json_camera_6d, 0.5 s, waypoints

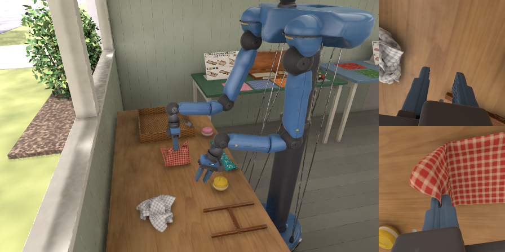R -76 122 1468, 7 96 26, -22 -24 95, 3. L 56 255 1246, -40 85 35, 89 27 37, 34. Base. Camera 929, -2 -88 -48
{"right": {"position": [-0.076, 0.122, 1.468], "rotation": [-0.972, 0.124, -0.199, -0.224, -0.237, 0.945], "gripper": 0.003}, "left": {"position": [0.056, 0.255, 1.246], "rotation": [-0.216, -0.463, 0.860, 0.891, 0.267, 0.367], "gripper": 0.034}, "base": [0.000, 0.000, 0.000]}

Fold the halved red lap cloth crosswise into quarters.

{"right": {"position": [-0.085, 0.108, 1.503], "rotation": [-0.972, 0.118, -0.202, -0.218, -0.143, 0.965], "gripper": 0.004}, "left": {"position": [0.056, 0.255, 1.246], "rotation": [-0.216, -0.462, 0.860, 0.891, 0.267, 0.367], "gripper": 0.034}, "base": [0.000, 0.000, 0.000]}
